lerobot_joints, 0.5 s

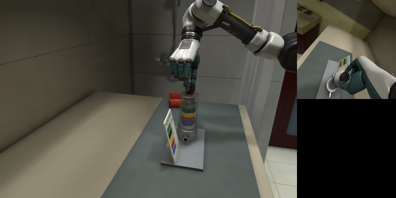R joints 50 21 70 52 -105 -48, 577 -293 205, -10 7 -99, 56 83 0, 15, tips 15 26 124, 15 68 126, 6 43 74, -10 40 66, -21 39 59. Torso joints 448. Base. Camera 718 346 410, -2 -93 -37, -100 2 -1
{"j1.pos": 49.6, "j2.pos": 20.8, "j3.pos": 69.9, "j4.pos": 52.4, "j5.pos": -104.5, "j6.pos": -47.5, "grip.pos": 16, "thumb_x.pos": 14.5, "thumb_y.pos": 25.5, "thumb_z.pos": 124.3, "index_x.pos": 15.0, "index_y.pos": 68.5, "index_z.pos": 125.5, "middle_x.pos": 6.1, "middle_y.pos": 43.3, "middle_z.pos": 74.1, "ring_x.pos": -9.6, "ring_y.pos": 40.1, "ring_z.pos": 65.7, "little_x.pos": -20.8, "little_y.pos": 39.5, "little_z.pos": 59.3, "t1.pos": 447.5, "forward.pos": 0.0, "left.pos": 0.0, "turn_left.pos": 0.0}

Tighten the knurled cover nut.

{"j1.pos": 34.5, "j2.pos": 15.5, "j3.pos": 95.0, "j4.pos": 22.3, "j5.pos": -92.4, "j6.pos": 3.9, "grip.pos": 0, "thumb_x.pos": 16.0, "thumb_y.pos": 36.5, "thumb_z.pos": 121.4, "index_x.pos": 17.2, "index_y.pos": 58.1, "index_z.pos": 122.5, "middle_x.pos": 6.1, "middle_y.pos": 43.4, "middle_z.pos": 69.6, "ring_x.pos": -9.6, "ring_y.pos": 40.1, "ring_z.pos": 61.2, "little_x.pos": -20.9, "little_y.pos": 39.5, "little_z.pos": 56.1, "t1.pos": 447.5, "forward.pos": 0.0, "left.pos": 0.0, "turn_left.pos": 0.0}
